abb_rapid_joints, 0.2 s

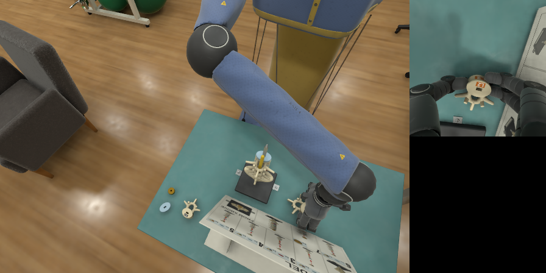R joints 79 -15 -111 69 -70 -4 162, 641 342 6, -1 -1 -100, 97 25 -1, 33, tips 0 -29 158, 15 22 158, -15 30 161. Torso joints 752. Base. Camera 927 216 871, -34 -36 -87, -57 81 -11
MoveAbsJ [78.6,-15.5,-111.1,69.1,-69.8,-4.0,161.7], vmax, fine, tool0;
g_MoveTo 32.7;
Set_thumb [0.0,-29.0,158.2];
Set_index [15.2,22.2,158.3];
Set_middle [-15.2,30.3,160.6];
Set_torso [752.2];
Set_base [0.0,0.0,0.0];

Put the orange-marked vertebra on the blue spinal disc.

g_MoveTo 17.1;
Set_thumb [0.0,-20.8,155.5];
Set_index [15.2,19.2,157.4];
Set_middle [-15.2,18.3,156.6];
